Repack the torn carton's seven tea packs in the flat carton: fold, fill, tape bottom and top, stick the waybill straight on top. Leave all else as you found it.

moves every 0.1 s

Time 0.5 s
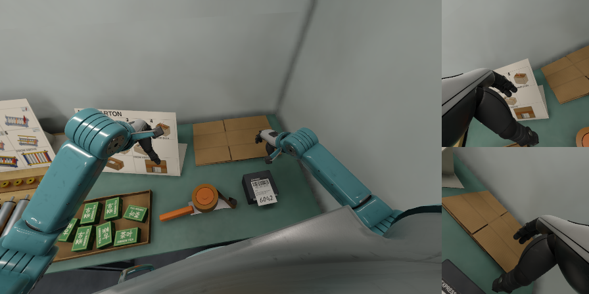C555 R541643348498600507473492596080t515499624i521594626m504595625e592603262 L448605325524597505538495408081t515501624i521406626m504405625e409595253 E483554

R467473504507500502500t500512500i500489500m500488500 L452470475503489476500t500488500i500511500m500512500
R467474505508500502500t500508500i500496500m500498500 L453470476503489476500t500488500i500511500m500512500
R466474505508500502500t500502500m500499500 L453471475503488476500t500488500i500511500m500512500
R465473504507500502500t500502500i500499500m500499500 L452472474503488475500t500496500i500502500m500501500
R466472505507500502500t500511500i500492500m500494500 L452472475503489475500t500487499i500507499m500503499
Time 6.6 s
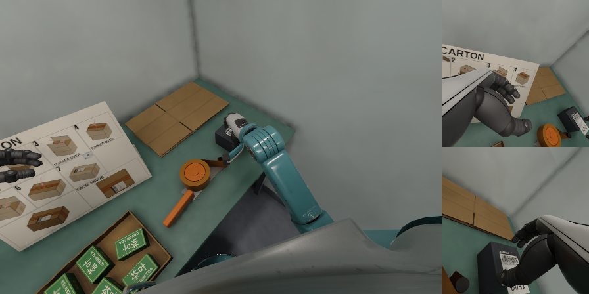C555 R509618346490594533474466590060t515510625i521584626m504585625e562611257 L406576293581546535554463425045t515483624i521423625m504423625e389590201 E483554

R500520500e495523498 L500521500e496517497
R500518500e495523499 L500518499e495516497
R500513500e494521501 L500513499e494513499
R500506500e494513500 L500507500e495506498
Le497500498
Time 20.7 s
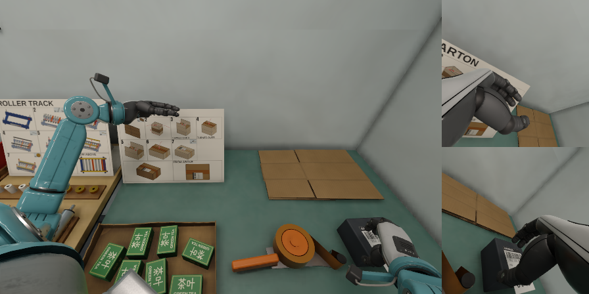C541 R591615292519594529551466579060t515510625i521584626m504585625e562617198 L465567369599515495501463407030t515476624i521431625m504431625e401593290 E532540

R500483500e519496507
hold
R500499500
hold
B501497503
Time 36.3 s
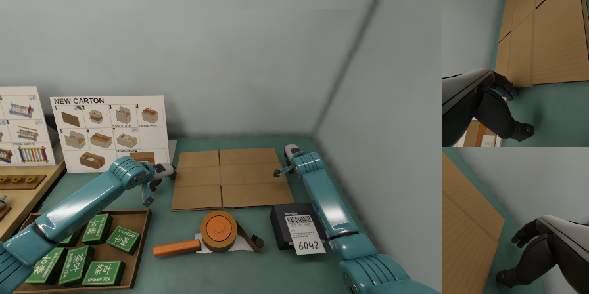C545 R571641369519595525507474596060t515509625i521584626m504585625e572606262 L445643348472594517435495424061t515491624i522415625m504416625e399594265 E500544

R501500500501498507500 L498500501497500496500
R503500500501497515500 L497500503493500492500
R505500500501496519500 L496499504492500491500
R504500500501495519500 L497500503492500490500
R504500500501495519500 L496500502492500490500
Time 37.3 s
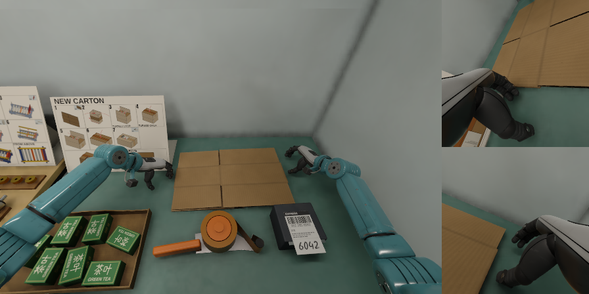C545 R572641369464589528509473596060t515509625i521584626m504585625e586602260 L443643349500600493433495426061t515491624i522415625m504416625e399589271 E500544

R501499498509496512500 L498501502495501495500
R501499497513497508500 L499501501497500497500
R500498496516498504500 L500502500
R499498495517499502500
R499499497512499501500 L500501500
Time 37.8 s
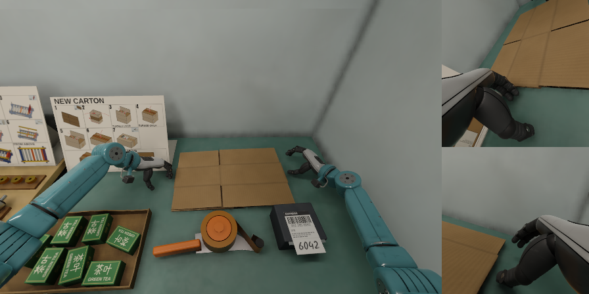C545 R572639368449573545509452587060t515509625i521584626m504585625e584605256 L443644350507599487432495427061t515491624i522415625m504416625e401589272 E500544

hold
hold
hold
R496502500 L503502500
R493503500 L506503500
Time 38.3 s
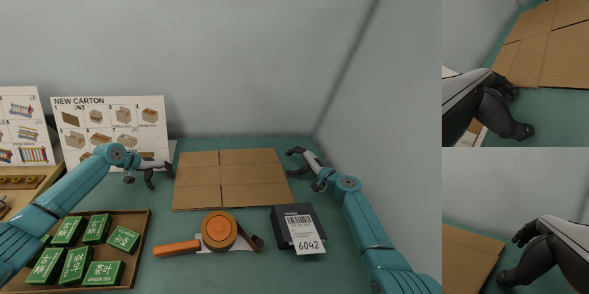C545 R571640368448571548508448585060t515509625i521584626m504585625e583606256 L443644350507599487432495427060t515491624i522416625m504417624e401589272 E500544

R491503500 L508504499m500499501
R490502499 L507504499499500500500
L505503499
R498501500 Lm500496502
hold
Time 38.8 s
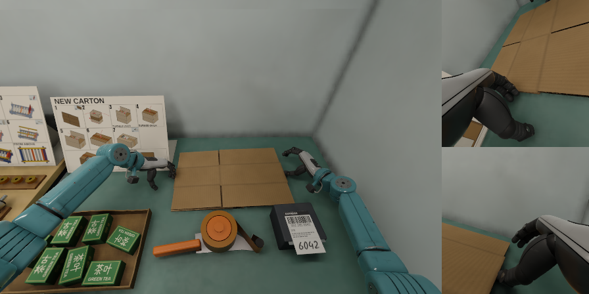C545 R568640367448571548508448585059t515510625i521584626m504585625e581607255 L446644350507599488432495426059t515491624i522416625m504419624e402590273 E500544

Lm501494502
hold
R498501501t500498500 Lm501493501
R496501500
Lm500493501
Lm500493501
Rt501497500
Rt502497500
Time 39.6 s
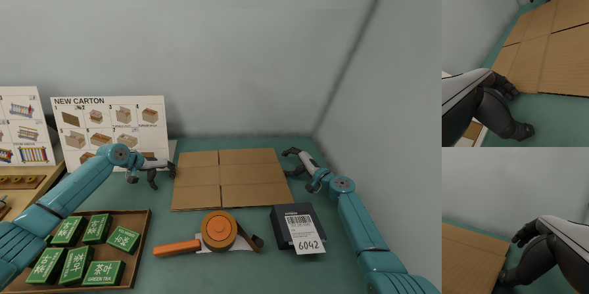C545 R567640367449571548508448585059t514511624i521584626m504585625e581607255 L446644350507599488432496426060t515491624i521416625m505416625e402590273 E500544

Lm499494502
R498501501t502496500 Li500499500
R496501501
hold
Rt503496500
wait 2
R496502500t504496500 Li500497500
R495502500
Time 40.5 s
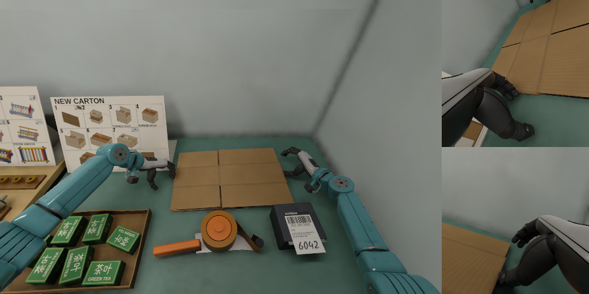C545 R567640368449571548508448585060t514510624i521584626m504585625e581607255 L446644350507599488432496426060t515491624i521417625m504415625e402590273 E500544

Li501496500m499495501
hold
Rt505496500 Li502495500
hold
R496500501 Li502494500
R495495500t506496500
R494488500 Li502493500
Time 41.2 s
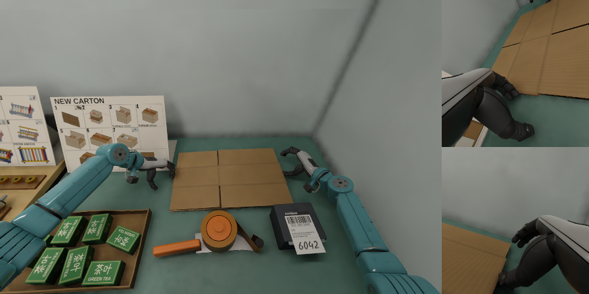C545 R566639367449571548508448585062t513507624i521584626m504585625e581607255 L445644350507599488432496426060t515491624i520418625m504414626e402590273 E500544

R494484501 Lm499497500
R494483501t508500501 L502505499i503492500
R493483501t509501501 Li503491500
R493485500t510502501 Lm499499501
R494491500
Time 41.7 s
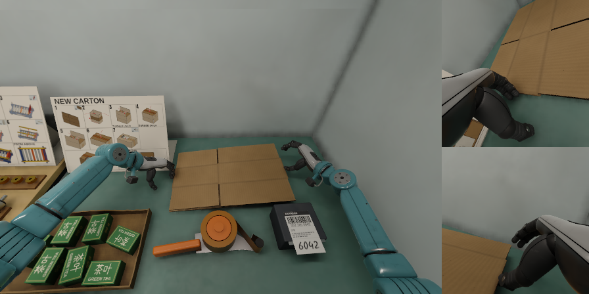C545 R565631367449572548507448585063t512507624i521584626m504585625e584607253 L445644350507599488433496426061t515491624i521418625m504413625e402590273 E500544

Rt511502501 Li503490500m499500501
R495500501t511502501 Li503489500
Rt512501501 Lm499501501
R494498501t512501500 Li503488500
R492488501500499505500t513500500 Li503487499m499502500
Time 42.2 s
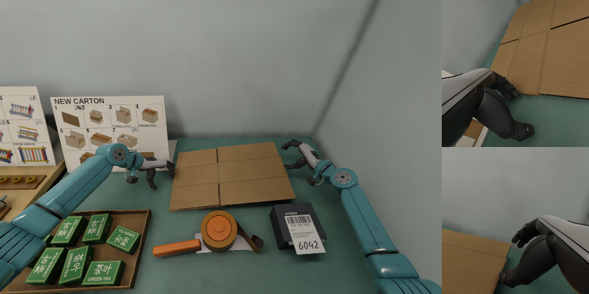C545 R565629367449572548507448585059t513510625i521584626m504585625e584606253 L445644350507599488433496426060t515491624i521419625m504413626e402590273 E500544

R489477501500496509500
R485472501500495511500t513499500 L503505498498500499500i503486499m499503500
R482472500500494511500t514498500 L503505498497499497500i503485499
R478472500501494512500t514497500 L504505498496498495500i504484500
R476474500501494512500t515495500 L505505498496498495500i504483500
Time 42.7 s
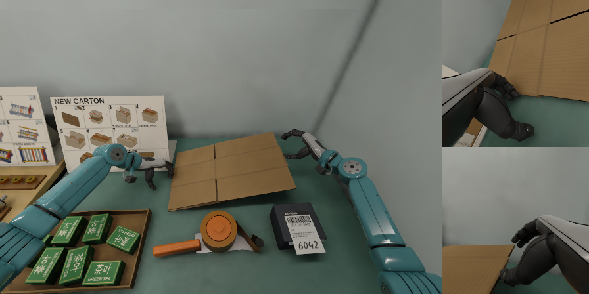C545 R561616367437564544507448585056t513513624i521584626m504585625e586605256 L444644350510599487434497425059t515491624i520420625m504414625e401590272 E500544

R479485500500496508500t515493500 Li505481500m500502501
Rt516491501 L507505498498501498500i505479499
Rt516489501 Li506478498
Rt517488501 Li506477498
R486505500t518487500 Li507476497
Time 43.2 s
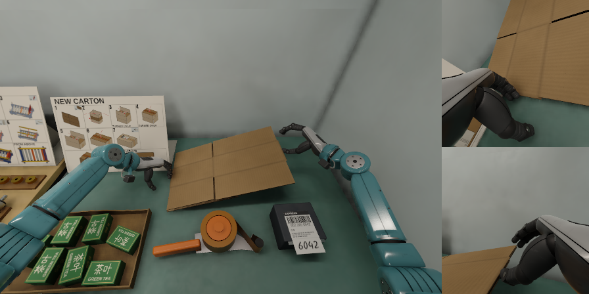C545 R558609367430559541507448585055t513515624i521584626m504585625e586604257 L444644351513598486436498423058t515491624i520422625m504415625e401590272 E500544

R483501499t518487500 Li507474497
R478496499t519487500 Li508473497m500503500
R475494499t520487500 Li508472497
R474496499t521487499 Li509471497
R476501499t522487499 Li509470497
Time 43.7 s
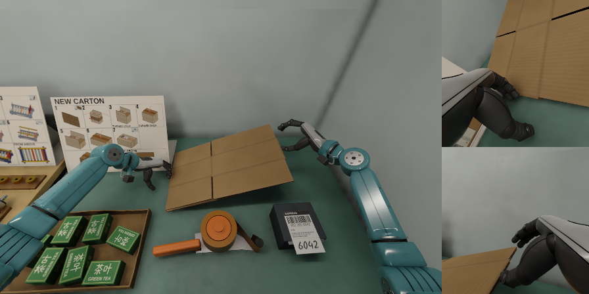C545 R556605367431559542507448585058t511511624i521584626m504585625e587603257 L443644351513598486437497423057t515491624i520422625m504416625e401590272 E500544

Rt523487499 Li510469496
Rt517492499 Li509474495m499500500
R499500501501502502500t506499499 Li505493498
Rt494501501i500499500m500499500 Li502501501m500495502
R497500501500500502500t487516501i500492499m500495499 L502504498498501499500i500506502m500495502
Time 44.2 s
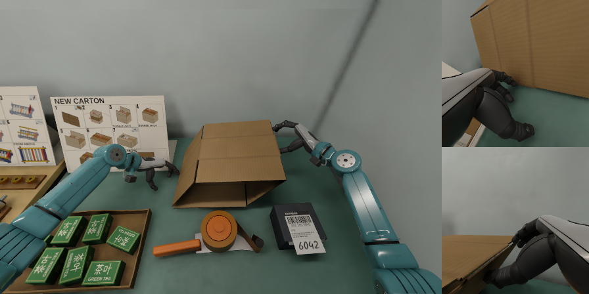C545 R551606367429557541508448585070t532499623i521584626m504584625e584605257 L445644350514598486436498423070t515491624i529393622m503420624e402590272 E500544

R486499501500498505500t487528500i500485499m500492499 L502504498495497494500i498510503m500494502
R475498500501495509500t492532497i500482497m500491498 L501504497492493489500i497512502m500494501
R468498499501493511500t497520497i500487498m500493499 L500504497491492486500i497513501m501493501
R467498499501493511500t499506499i500499500m500501500 L501504497490491485500i497511500
R467498499501494510500i500495500m500493500 L501503497490491485500i497508500
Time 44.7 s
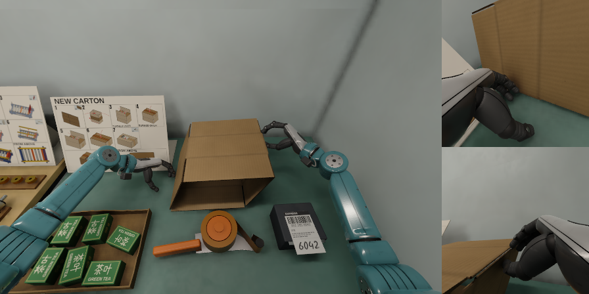C545 R538604366418545535508448585028t516529622i521570624m504575624e577606259 L446644349535591478445501416062t515491624i524413625m504415625e403591271 E500544

R466499499500494510500t500494502i500498501m500494501e485500506 L501503496491491485500i498505500m500496501
R463502499500496507500t500492501i500506501m500504501e492499505 L501502497491491484500i498502500m500497501
R462506499500498504500t500486501i500514501m500512501e494499504 L502501497491491484500
R461511498500499502500t500490501i500507500m500505500e492500503 L502499497492492484500i499499501m499500501
R463515498t501486501i500507500m500505500e487501502 L502498497493492485500i500498501m499501501
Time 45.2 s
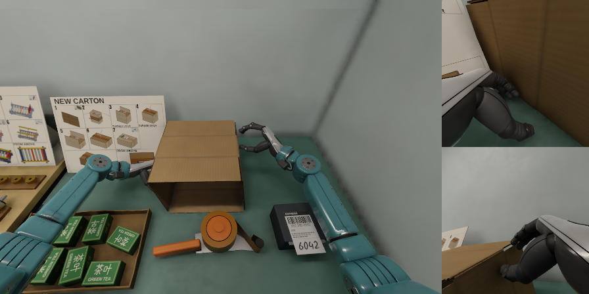C545 R518606366411535530508449585046t515519624i521578625m504580625e572606261 L447643348563573473460501408061t515491624i520419625m505412626e405594270 E500544

R477512498t501485500i500506500m500505500 L502498499496495490500i500497501m499503500
Rt500485500 L501499500i501497500m500503499
R500501500t499489500
Rm500501500 Li501497500
Rt499497500 Lm500501500
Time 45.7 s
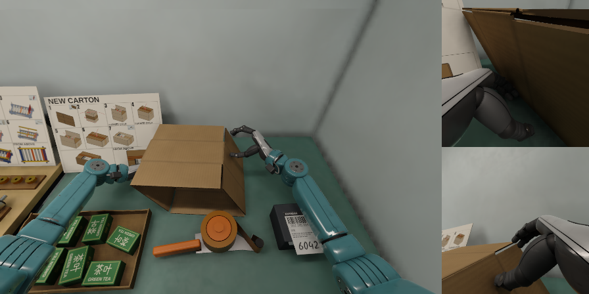C545 R512609365411535530508449585066t515503624i521584625m504584625e569607261 L447642348570567474465500406060t515491624i520417626m504415625e406595269 E500544

Rt499500500 Li502498500
R503500502t499501500 L503500500
R512500507500498500500t499502500 L513500502500498500500
R520500511500497500500t500503500 L523500503500496500500
R524500512500496500500t500504500 L527500502500496500500
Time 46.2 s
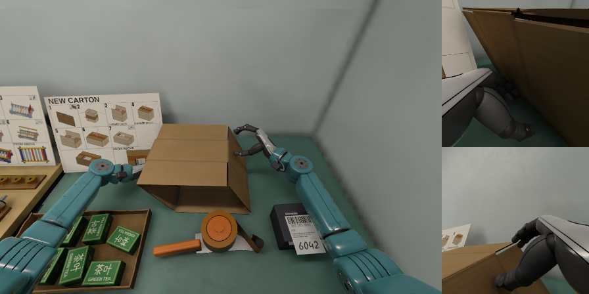C545 R517609368411535527506449586065t514505624i521584625m504584625e570605264 L452642348570567476467500405060t515491624i521415626m504416626e407596268 E500544

R523500510500496500500t500504500 L527500501500497499500
R522501508500497500500t501504500 L526500501500497499500
R518503506500498500500t501503500 L523499500500497499500i500499499
R508507504t501502500 L517499499500497497500
R497511501500499500500 L511499499499496494500
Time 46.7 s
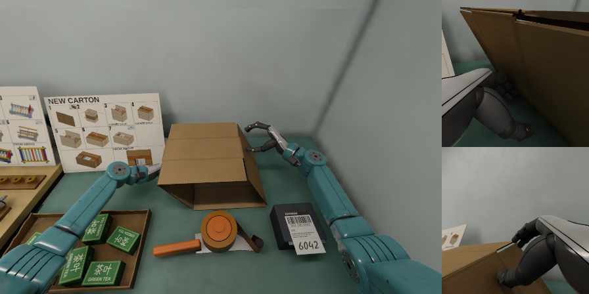C545 R527609371409535523502449586060t515510624i521584625m504584625e572600270 L464642348572566479472500404060t515491624i521416625m504416626e410600266 E500544

R487515499 L505498499498496492500
R485516498 L502498499498497493500
R490511499 L501499499499498496500
Li501499501
Rt499497500
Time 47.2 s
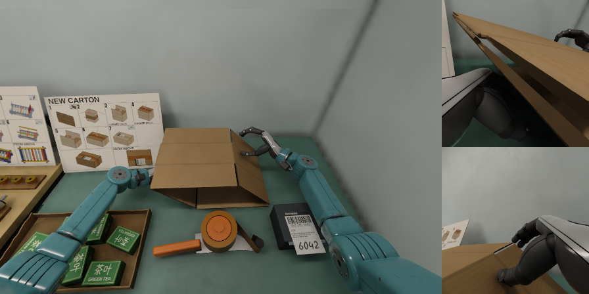C545 R522615371409535522501449586058t516512624i521584625m504584625e568601271 L466641348580558482478500402061t515491624i520415625m504416626e412602264 E500544

Li502500501
R501498500 L498500500
R509490502t498496500 L490501500501502499500
R518484503t498493500i500503500m500503500 L483502500502503499500
R523488502t498491500i500505500m500505500 L484501499506500499500
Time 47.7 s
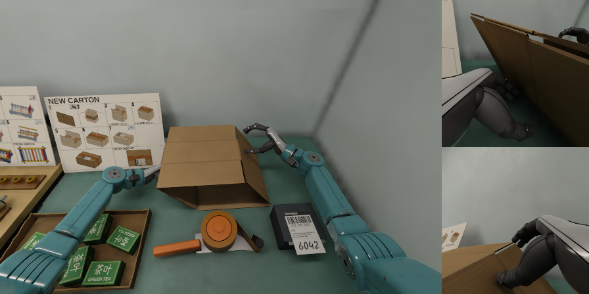C545 R527611372409536522501449586064t515507624i521586625m504586625e571600271 L462642348580557482476502403060t515491624i522415626m504416626e411601265 E500544

R524499499t500494500 L488499498510497499500t500504500i499496500m500496500
R524506494500501499500t501499500 L494495499513495498500t500505500i499495500m500495500
R523511491500501498500 L498489502514493498500
R518512487499502496500 L502482505514492498500
R515512484498503495500 L503476507513492499500
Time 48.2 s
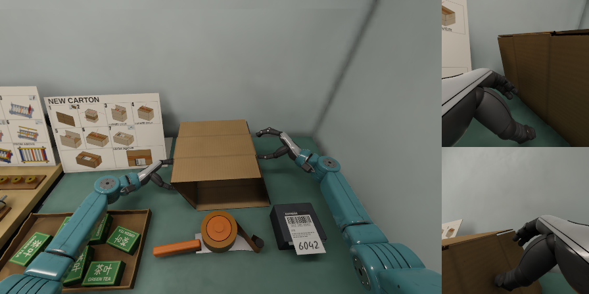C545 R538615368411539524501449586070t515504624i521589625m504589625e577601267 L460637350583556502486524404070t515495624i521411626m504411626e411605256 E500544

R513512481498503494500e519508476 L504473508513491499500
R514511481498502494500e520506477 L505472509513491498500
R514511481498502494500 L506473509513491498500
R511511484498503494500 L506477508511492499500
R506506491 L503486504506495499500
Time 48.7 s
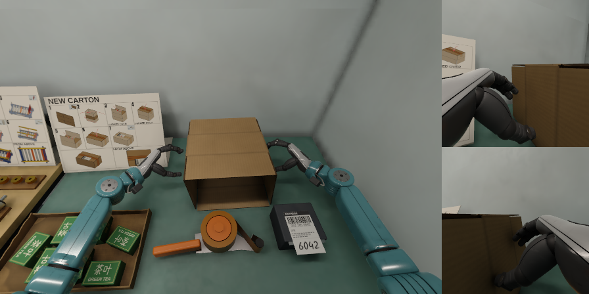C545 R545621358418550527500453588070t515504624i521589625m504589625e586605254 L463622355581551529503546411070t515495624i521410626m504411626e414609250 E500544

hold
hold
hold
hold
hold
R500500500 L501500500
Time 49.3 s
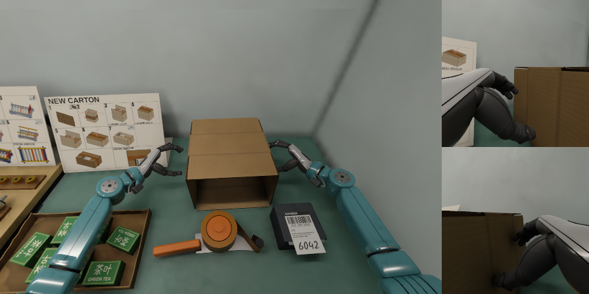C545 R545621358418550527500453588070t515504624i521589625m504589625e587605253 L463621355581550530504547412070t515495624i521410626m504411626e415609250 E500544

R501500500 L502500500 B500502499
R503500500 L503500500 B500504499
R504500501500499500500 L503500500e498499500 B500505499
R505500501 L505500500 B500507498
R506500502 L507500500 B499509498
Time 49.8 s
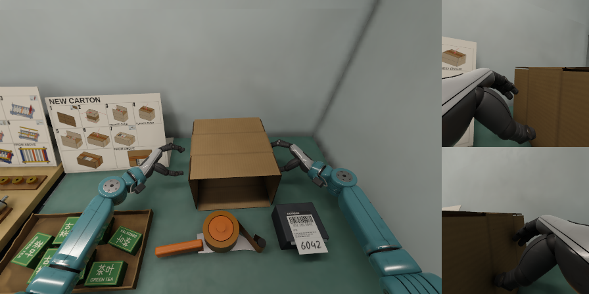C545 R547621358417550526499453588070t515504624i521589625m504589625e587605254 L464621355581550530504547412070t515495624i521410626m504411626e414609250 E500544

R507500502 L508500500500499500500 B499510498
R508500501 L508500499 B500511497
R510500501500499500500 L510501499 B500512496
R510500502 L510501500500499500500 B499513496
R510500502500499500500 L511499500 B499514497
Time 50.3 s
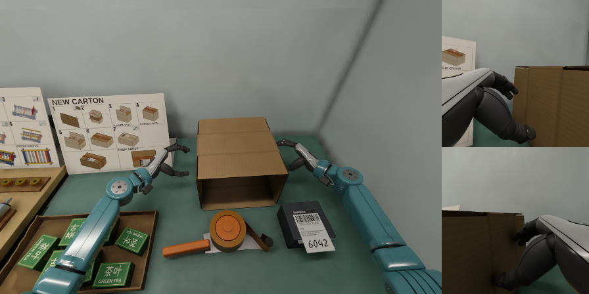C545 R552621358417550525498453588070t515504624i521589625m504589625e588603255 L469622355581550531505547412070t515495624i521410626m504411626e416610249 E500544

R511500502 L512499499 B500514496
R512500503500499500500 L512500500500499500500 B500515496
R513500503 L512501500 B499516496
R512500502500499500500 L512500499500499500500 B499516496
R512500502 L512499500 B499516496
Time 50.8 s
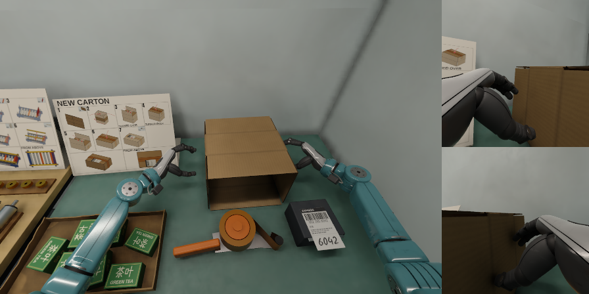C545 R558621360417550524497453588070t515504624i521589625m504589625e589601258 L475622355580550532506547412070t515495624i521410626m504411626e418611250 E500544

R512501503500499500500 L513500500500499500500 B500515496
R512500503 L512500500 B500515496
R511500503500499499500 L511500500 B499515496
R511500503 L511500500500499500500 B499514496
R510499502500499500500 L511500500 B500513496
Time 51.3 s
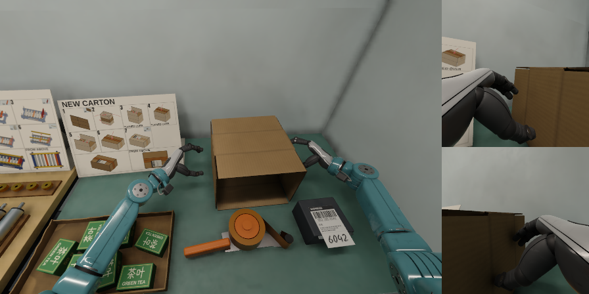C545 R565621361417550523495453588070t515504624i521589625m504589625e592598262 L482621355580550533508547412070t515495624i521410626m504411626e424612250 E500544

R510500502 L510501500 B500512497
R509500503 L509500500 B499511497
R507500502 L508500500500499500500 B499510497
R507500501500499500500 L507500500 B500509498
R506500501 L505500500 B500507498
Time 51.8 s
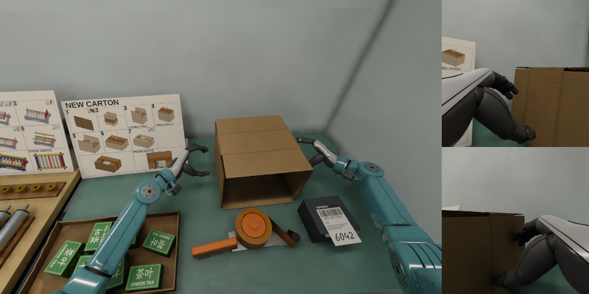C545 R569621362416550522495453588070t515504624i521589625m504589625e592596265 L487621355580550534509546412070t515495624i521410626m504411626e427612250 E500544

R504500502 L504500500 B500506498
R503500500 L503500500 B500504499
L502500500
B500501500
hold
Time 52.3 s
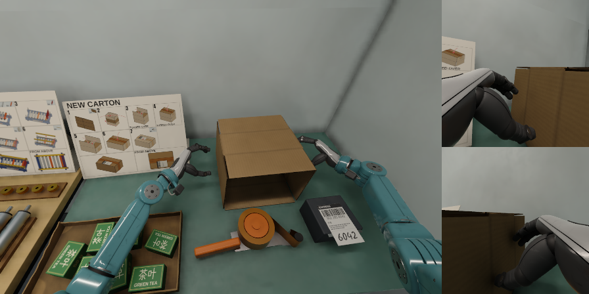C545 R570621362416550521494453588070t515504624i521589625m504589625e592595266 L488621355580550534509546412070t515495624i521410626m504411626e428613250 E500544

hold
hold
hold
R503503503500500502500t500501500i500499500 L507502500500498501500t500498500i500502500m500502500e507501499
R504504504499500503500t500502500m500499500 L514503501500496502500i500499500m500501500e515502498
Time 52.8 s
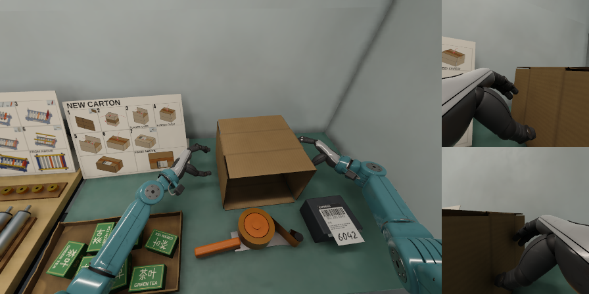C545 R571622363416549521495453588070t515504624i521589625m504589625e592594268 L489622355579550535510547412070t515495624i521411626m504411626e429613249 E500544

R501504504499500503500 L517502501500496502500t501497500e519503498
R496502502t500502500i500499500 L515501501t500499500i500502500m500501500e518502498
R492501500500500501500 L513501501t500499500i500500499
R490499499498500501500i500499500m500499500 L510499501499500500500
R489488498491499502500i500498500m500498500 L502487502492502497500t501499500i500499500e507499504
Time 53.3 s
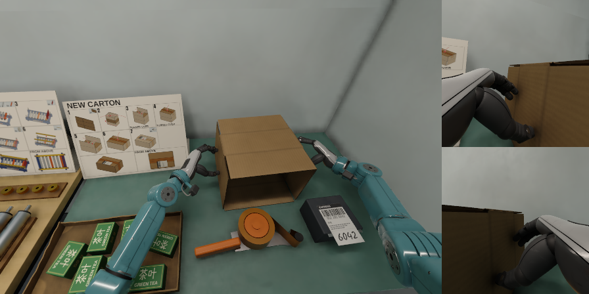C545 R569623363414546521497454589068t514506624i520589625m504588625e591594269 L496622356577552538512546412066t513493624i521411625m504413626e438613249 E500544

R485477497484498502500 L495476502485503493500t502500500i500502500e499497511
R482473496480499503500i502497500m500499500 L491471502481504492500t504500501e488493518
R481475496478499504500t503501500i502496500 L490474502479504492500i502503501e479490523
R482478497478499504500t504501500 L490477502479503492500t506500501i502502501e474487525
R482481497479499504500t505502501i502496501 L491481501479503492500e473486524
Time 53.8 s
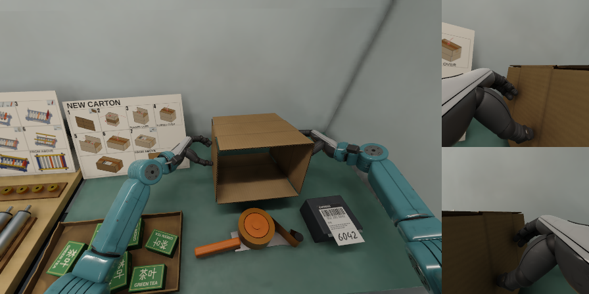C545 R563610362411546505498487599067t512505624i520588625m504587625e599591265 L490610356584551516511513402066t512494624i520413626m504413626e430610258 E500544

R482485496479500505500 L491484501479503491500t504500500i501501500e480486522
R481487496478501505500t505503501i503496501 L491487501479502491500
R481490496478501505500t505503500 L492489501479502492500
R482493495478502505500t503501500i501498500 L492491501479502492500
R481496495478502505500t502501500i500499500 L492495500479501492500
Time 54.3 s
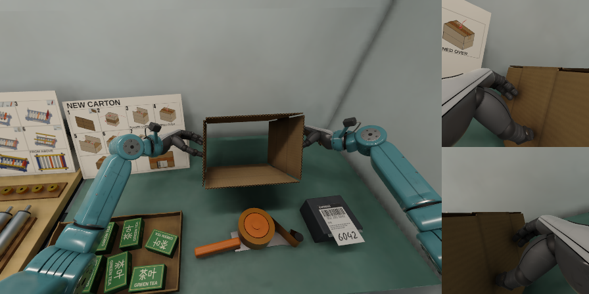C545 R557604360407536491501526597067t514506624i522588625m504587625e602586268 L483603356591541496507474404067t511495624i520414625m504413626e423603268 E500544

R481497495479502505500t501501500i500498500 L493497500479500493500
R481500495479503504500i500498500 L493500500479500493500
R481502495479504504500 L492502500479499493500
R481505495478504505500 L492505499479499493500
R481508495478504505500 L493507499479498494500
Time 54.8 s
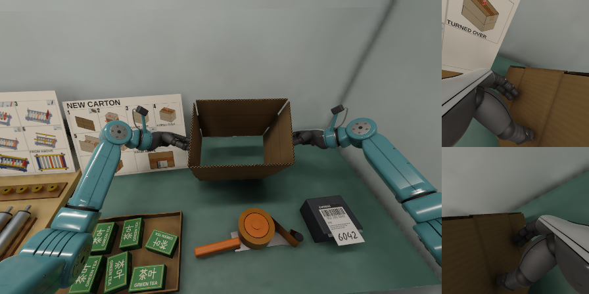C545 R550604358404523486503561579067t513506624i521589625m504587625e601583272 L476604357595526484503439421067t512495624i520414625m504413626e421597275 E500544

R481512495479505504500 L493512499479498495500
R481515494479505504500 L493515499479498495500
R481519494479505504500 L493518499478497496500
R484519495480505503500t502501500 L492519499480497496500m500501500
R497512497488501502500 L487512499488498497500i500499500m500500499
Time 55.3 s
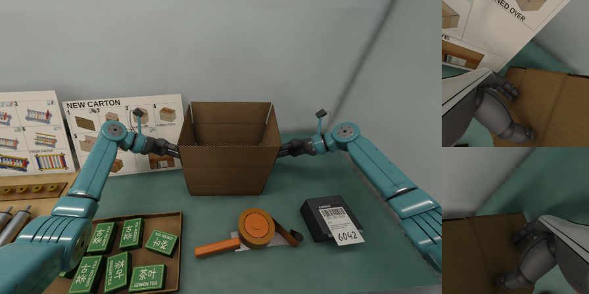C545 R543612355401511489504586550067t514506624i521589625m504587625e597584274 L469612356598511481500414449067t513495624i521414626m504413626e420593279 E500544

R511504499497497501500t501504500i500496500m500497500 L482503499497499499500t502497500i500502500m500503500
R517496501505495498500t501509500i500491500m500492500 L481495500505500503500t500491500i500508500m500508500
R513489502511494494500t501513500i500487500m500488500 L487489501511503506500t500488500i500511500m500512500
R506484503516493490500t500512500i500488500m500488500 L494484502516505509500t500488500i500511500m500512500
R501482503519493488500t500510500i500488500m500488500 L499481502519507512500t500489500i500512500m500512500
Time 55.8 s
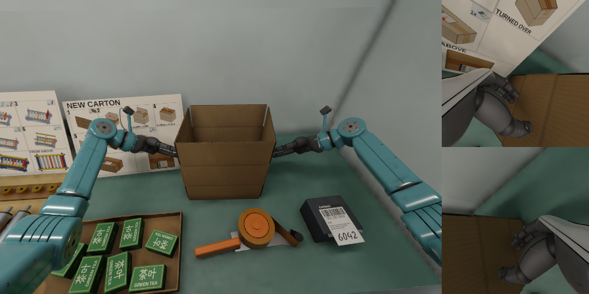C545 R549609356404520482505580560043t515518624i521575625m504576625e598581276 L462609357596519480504420440045t515484624i521424626m504424625e416592279 E500544

R499480502521492488500t500509500i500488500m500488500e513492496 L501480502521508513500t500490500i500513500m500512500
R499480502521492488500t500509500i500488500m500488500 L501480503521507513500t500491500i500513500m500512500
R498480502521493488500t500509500i500495500m500495500 L502481502521507512500t500490500i500506500m500506500
R498480502521493488500t500509500i500495500m500495500 L502480502521508512500t500490500i500506500m500505500
R498480502521493487500t500499500i500499500m500499500 L502480502520508512500t500500499i500503500m500501500
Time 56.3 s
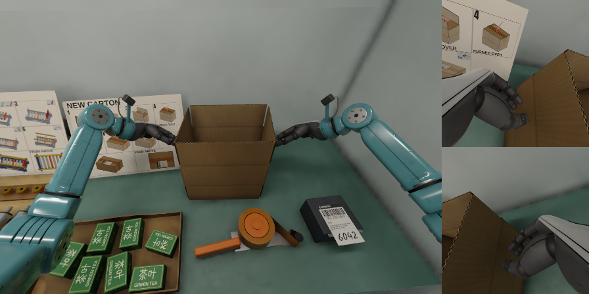C545 R548599357414549483511549586017t515531624i521562625m504562625e604577273 L463599358585549481508451413017t515470625i521438626m504438626e413591278 E500544

R498480502521492487500t500498500i500497500m500498500 L502480502520507512500t500499500m500503500
R498481501521492488500t500503500m500498500 L502480501521507513500m500501500
R498481501521493488500t500502500i500499500m500499500 L502481501521508513500t500497500i500501499
R498481501520493488500i500499500m500499500 L502481501521508512500t500498500
R498482501519493489500t500501500 L502482501519507511500m500501500
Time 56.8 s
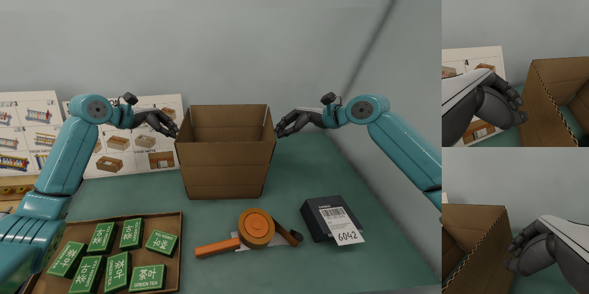C545 R548590358431572496505511599013t515532624i521560625m504560625e608574272 L463590359569572494502489401012t515468624i521442625m504440626e409589278 E500544

R498489500512495493500i500499500m500499500 L501489500512504507500
Rt500502500 L501496500t500499500i500499501
Rt500501500
Rt500501500 Lt500498500
R498498501i500501500 L502499500
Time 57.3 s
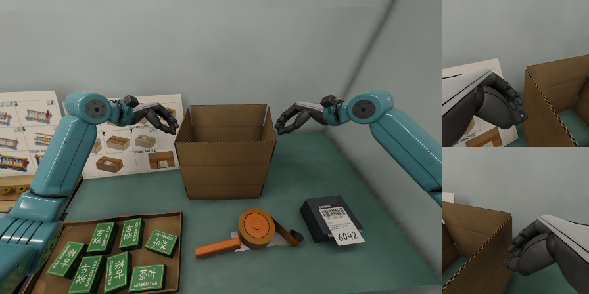C545 R548587358436577501501500600010t516533624i521559625m504559625e609574271 L463587359564577499499500400011t515467624i521440626m504441626e408589278 E500544

R487493503500499500500 L513494500500499500500
R476490506500498500500 L526490501500498500500
R469495505 L533494501500498501500
R466502502500499498500 L535502501500499502500
R465510499501500495500 L535510500500500505500i501500500
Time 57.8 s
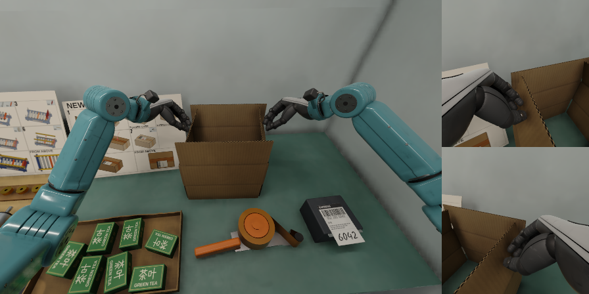C545 R538585360436577499499500600010t516534624i520559625m504559625e602574277 L474585360563577501502500400010t514466624i520441626m504441626e415588281 E500544

R466517498501500491500 L533517500500501509500
R471524498500500487500i501501501 L528523500499501513500
R477528498500499484500 L522528501499500516500t503501501
R485533499500499485500 L515533500499500515500m500498501
R492537499499500487500m500503502e489504504 L508536500499500513500t500501500
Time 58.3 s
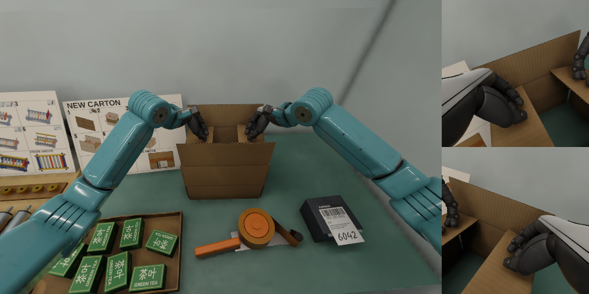C545 R525595361454589500499499600009t516534624i521559626m504556623e593575284 L487595360546589501501500400009t515466625i521441626m504444624e425588286 E500544

R500537499499500488500m500505502 L500536499499500512500m500496502
R507533500500500487500m500505503 L493533499499500513500t499500500m500496502
R511528500500500484500m500506503 L488527500499500515500m500496502
R514523500500500482500 L486522500499500518500m500496502
R514517500500500481500m499504502 L486516500499500520500
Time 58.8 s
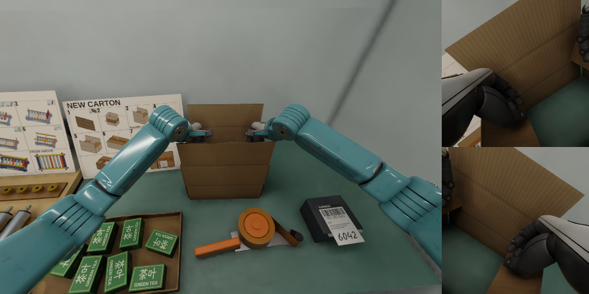C545 R528611360481598500498500600011t516534624i521559626m505560625e590576285 L483611360519598500501500400010t515466625i521441626m504441625e426588285 E500544

R513512501500501481500 L488512500500500519500
R508506501500501488500 L492507500500500512500
Lm499498501
R502502500500500499500
hold
